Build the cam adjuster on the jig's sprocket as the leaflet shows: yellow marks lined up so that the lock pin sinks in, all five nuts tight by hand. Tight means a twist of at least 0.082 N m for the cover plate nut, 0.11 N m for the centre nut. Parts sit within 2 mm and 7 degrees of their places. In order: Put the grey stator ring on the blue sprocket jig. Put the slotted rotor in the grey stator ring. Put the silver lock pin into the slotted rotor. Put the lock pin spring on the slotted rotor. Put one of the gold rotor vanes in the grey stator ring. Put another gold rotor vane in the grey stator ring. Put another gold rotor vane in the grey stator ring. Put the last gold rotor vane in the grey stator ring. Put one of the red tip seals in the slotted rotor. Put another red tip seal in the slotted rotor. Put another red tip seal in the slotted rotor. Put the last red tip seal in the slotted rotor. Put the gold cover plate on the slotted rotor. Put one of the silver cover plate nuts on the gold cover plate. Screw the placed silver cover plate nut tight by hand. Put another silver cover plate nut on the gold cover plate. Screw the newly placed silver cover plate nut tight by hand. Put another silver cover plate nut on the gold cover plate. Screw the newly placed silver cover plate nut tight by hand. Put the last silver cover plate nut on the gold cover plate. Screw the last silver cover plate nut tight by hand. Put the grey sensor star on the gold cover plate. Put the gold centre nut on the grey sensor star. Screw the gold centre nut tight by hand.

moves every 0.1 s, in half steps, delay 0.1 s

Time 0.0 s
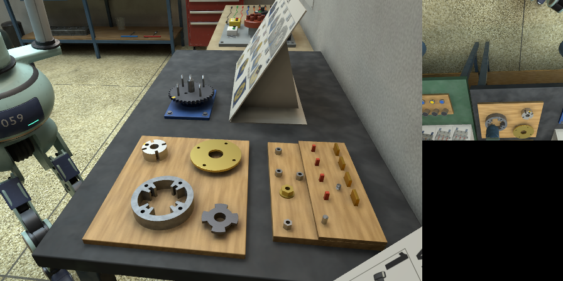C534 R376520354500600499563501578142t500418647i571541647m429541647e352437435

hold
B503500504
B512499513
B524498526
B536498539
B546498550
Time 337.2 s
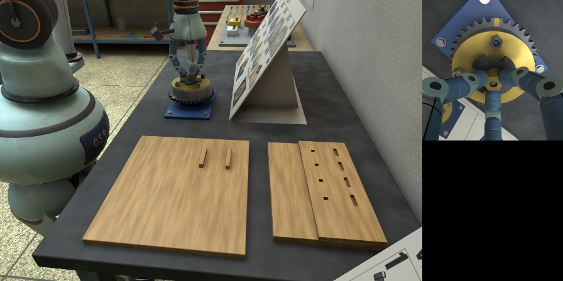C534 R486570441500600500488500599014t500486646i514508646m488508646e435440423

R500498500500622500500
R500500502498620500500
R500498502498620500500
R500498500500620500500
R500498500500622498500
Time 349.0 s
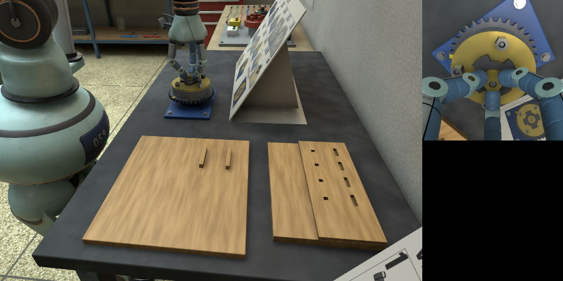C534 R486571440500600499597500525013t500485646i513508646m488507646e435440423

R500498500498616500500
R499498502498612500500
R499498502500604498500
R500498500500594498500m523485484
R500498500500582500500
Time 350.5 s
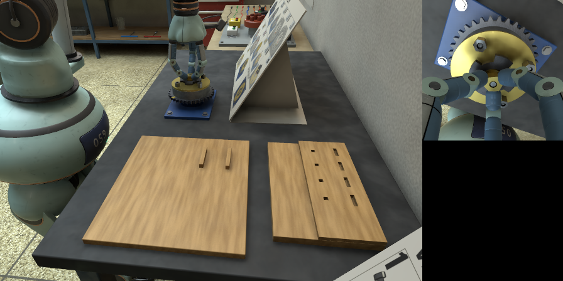C534 R486571441500600500480500402013t500486646i514507646m489508646e435440423

R502500501500524500500
R502500500500522500500i475491485m520483484
R502498500500520498500
R502500500498520499500
R502500500500518500500
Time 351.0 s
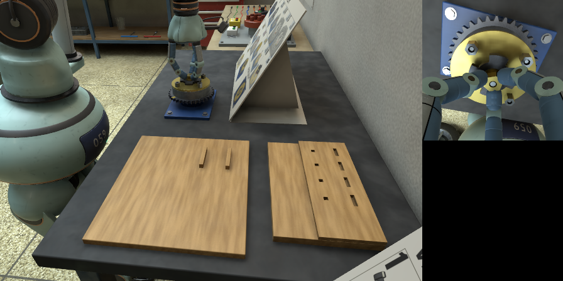C534 R486571441500600500460500409013t500485646i514506646m489508646e435440423

R502498500500518500500i474492484m520482483
R502500500500516500500
R500500500500514500500
R502500500500514500500
R502500500500514500500i473493484m519481483
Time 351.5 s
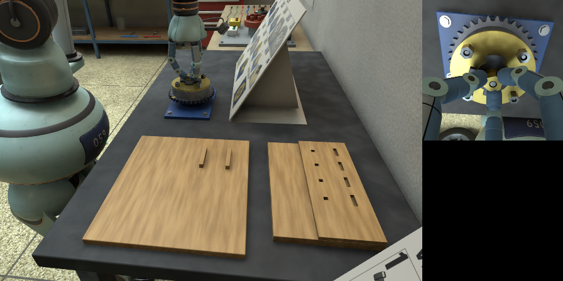C534 R486571441500600500446500416013t500485646i514506646m489508646e435440423

hold
hold
R502500500500506500500
R500500500500510500500i473494484m519480483
hold
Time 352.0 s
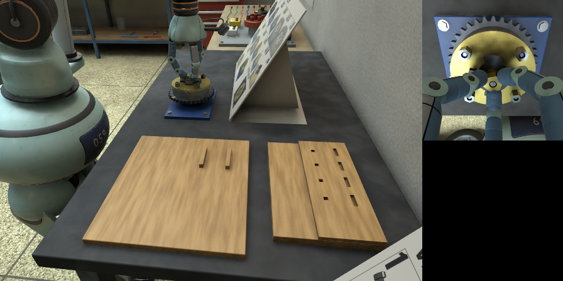C534 R486571441500600500440500420013t500485646i514506646m489508646e435440423

hold
R502498500t500513493i481492489m516487488
R502498500500502500500t500505498i492499497m505494497
R502496500t500499500i501501500m499500500
R502494500t500497500i502502500m497501500
R500496500t500496500i503502500m496501500
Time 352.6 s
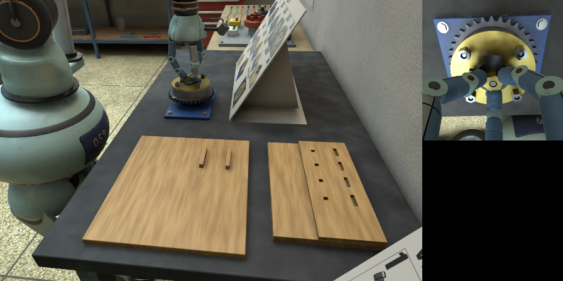C534 R486571441500600500438500422016t500484646i516506647m488509647e435440423

Ri503502500
Rt500498500i502501500
Rt500499500i501501500m497501500
R500496500t500495500i504504500m494503500
R498476499t500484500i513509500m485508500
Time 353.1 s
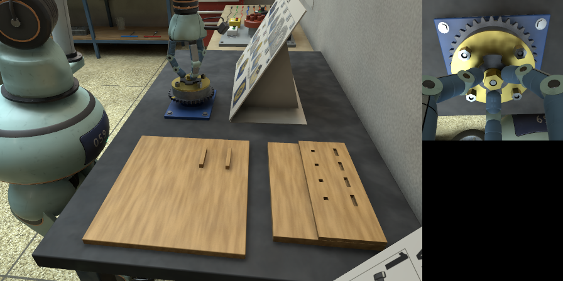C534 R486570441500600500438500422026t500479646i519509646m483511647e434440423

R493452497
R480430494m490505500
R468416493
R461410491
R458416489i500501500
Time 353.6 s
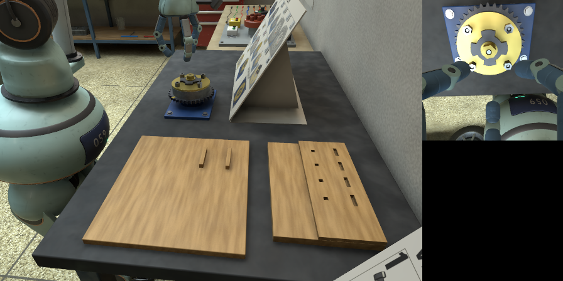C534 R481554440501600500438501422055t500464646i531517647m469518647e420436419

R463436490
R470464493
R485490495
R496502499
R500504500
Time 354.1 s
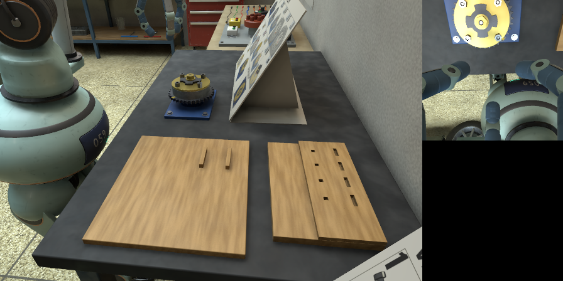C534 R473543437500600500438501422056t500464646i531518647m469518647e403434413

R500502500
hold
hold
hold
hold
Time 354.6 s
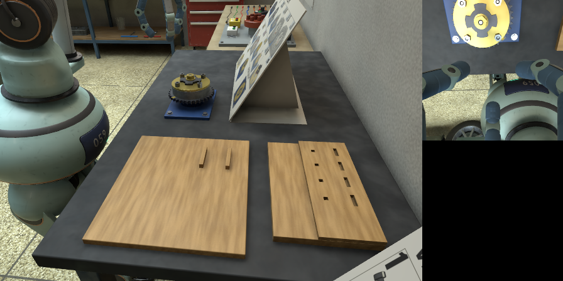C534 R473543437500600500437500422056t500464646i531518647m469518647e404434414

hold
hold
hold
hold
hold
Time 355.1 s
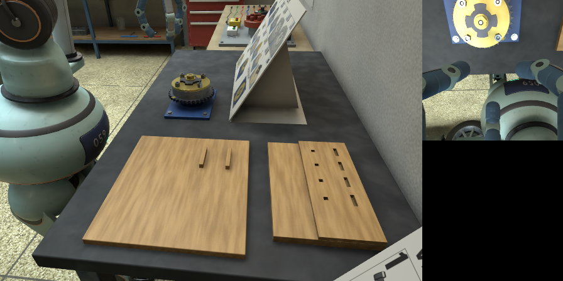C534 R473543437500600500437500422056t500464646i531518647m469518647e404434414

done
